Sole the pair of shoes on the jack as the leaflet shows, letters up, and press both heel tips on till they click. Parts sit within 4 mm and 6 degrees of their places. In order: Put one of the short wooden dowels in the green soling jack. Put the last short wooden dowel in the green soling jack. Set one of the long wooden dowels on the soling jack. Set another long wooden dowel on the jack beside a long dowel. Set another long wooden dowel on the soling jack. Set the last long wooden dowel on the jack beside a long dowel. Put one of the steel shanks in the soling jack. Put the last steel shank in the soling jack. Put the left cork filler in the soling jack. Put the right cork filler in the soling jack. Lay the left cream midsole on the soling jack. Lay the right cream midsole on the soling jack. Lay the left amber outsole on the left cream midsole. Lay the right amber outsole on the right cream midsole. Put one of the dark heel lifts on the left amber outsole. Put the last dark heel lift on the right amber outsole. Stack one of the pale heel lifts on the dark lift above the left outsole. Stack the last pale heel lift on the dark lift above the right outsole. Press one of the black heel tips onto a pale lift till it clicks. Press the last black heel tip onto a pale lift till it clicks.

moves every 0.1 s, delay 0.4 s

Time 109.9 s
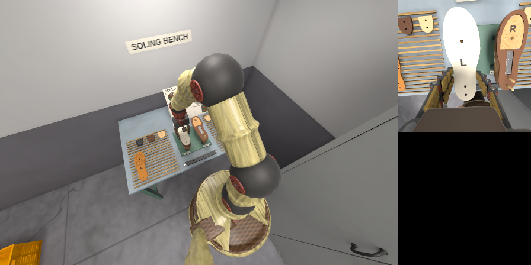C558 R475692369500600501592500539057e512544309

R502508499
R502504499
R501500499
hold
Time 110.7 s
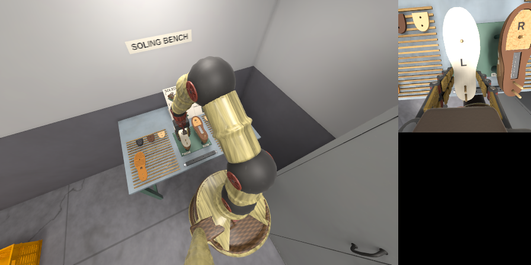C558 R475699370501600501592499539057e509548314

hold
hold
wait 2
R502497500
R502491500
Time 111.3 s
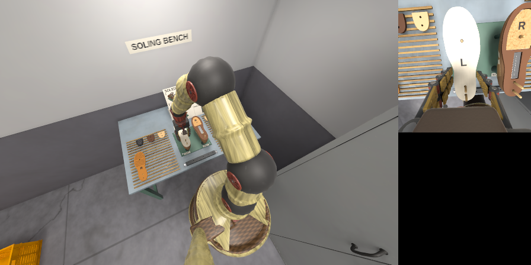C558 R475699370501600501592499539065e509548313

R504483500
R511474502
R522471505
R536476510500499501500
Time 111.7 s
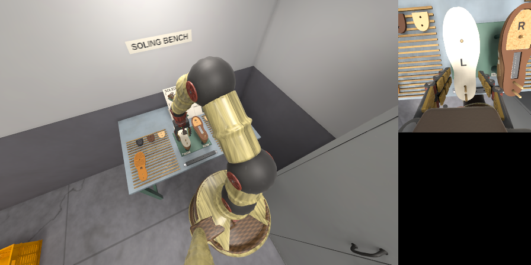C558 R475699370501600501592499539070e509548313

R547486514500498500500
R552496515
R552501516500499500500
R553505515500498500500
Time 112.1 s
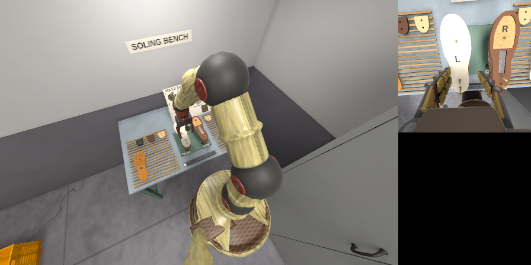C558 R481689371500600502592499539070e515543309

R553505514
R553505513500499499500
R553505514500499499500
R553505515501498499500
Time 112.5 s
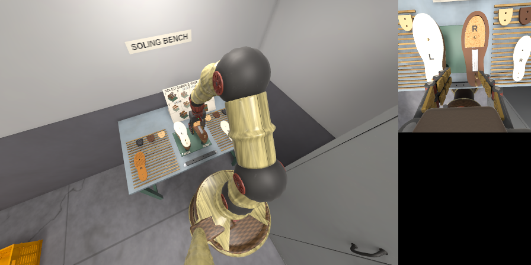C558 R502688378499600501591500541070e524541309

R553505516
R553505515500499499500
R552506514500499499500
R551510515501498499500
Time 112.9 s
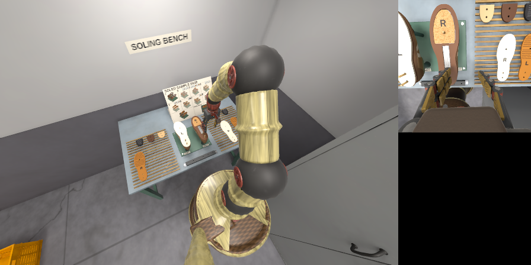C558 R524690384499600500590501543070e532543314

R549516513501498499500
R543526512
R536535510
R526545507
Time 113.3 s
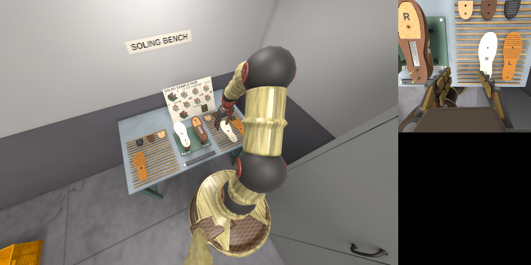C558 R546693390499600500589501545070e541545319

R517548504
R510547501
R505540501
R501530499501499499500
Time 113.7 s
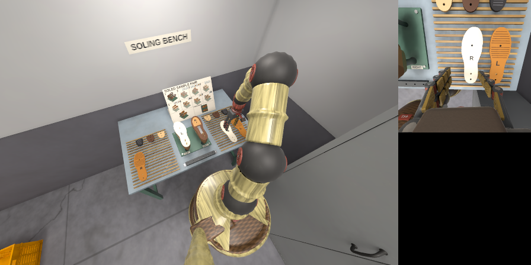C558 R563706395498600500589501546070e550553329

R500520499
R499509499
hold
hold
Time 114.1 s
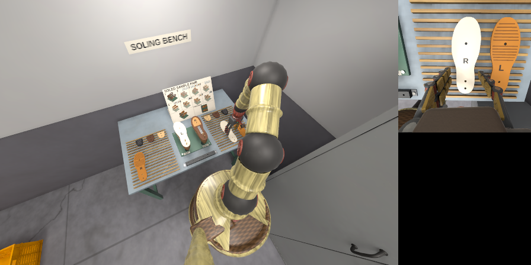C558 R567724396499600500589501546070e555566339

hold
hold
hold
hold
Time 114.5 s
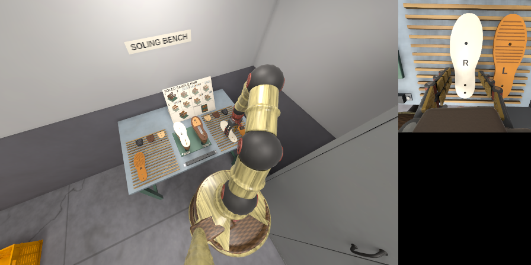C558 R567728396500600501588500547070e555569342

R498499498
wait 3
R502501498
R503505496
R503508496500500499500
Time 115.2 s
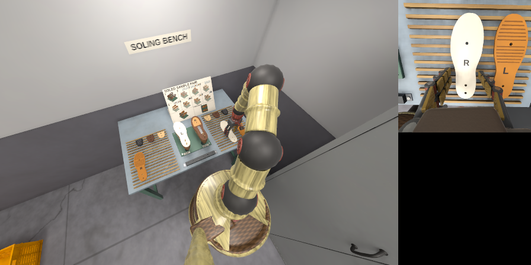C558 R566729396500600501588500547070e555570342

R501507498
R499503499
R499500499
hold
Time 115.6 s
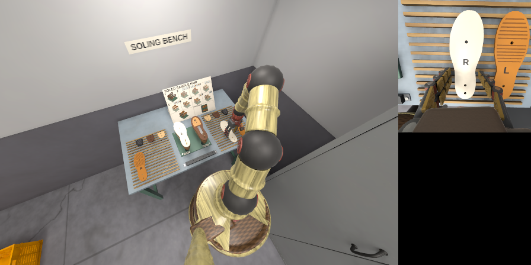C558 R567730395500600501588500547070e556570343

hold
R500498499500501500482
hold
hold
hold
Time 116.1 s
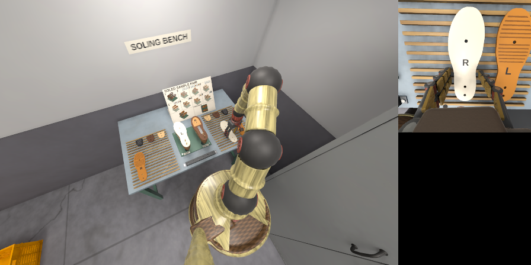C558 R567732395500600501588499547070e556572344

hold
hold
hold
hold
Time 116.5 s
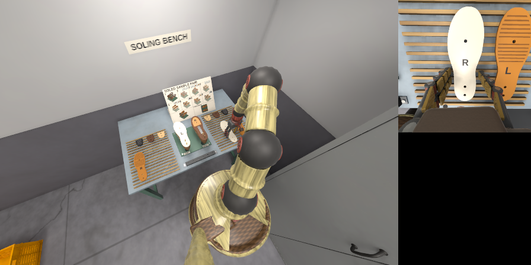C558 R567732395500600501589499546070e556572344

hold
R500499499500500500494
R500495499
R500488499
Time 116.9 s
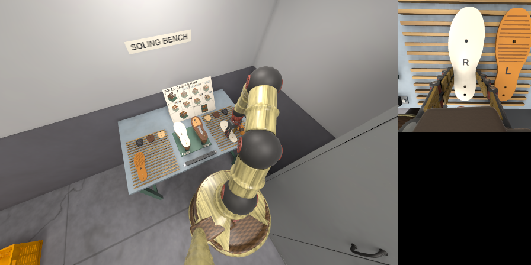C558 R567732395500600501589499546057e556572344

R497477499
R492467497
R484461495
R475459493
R467461493
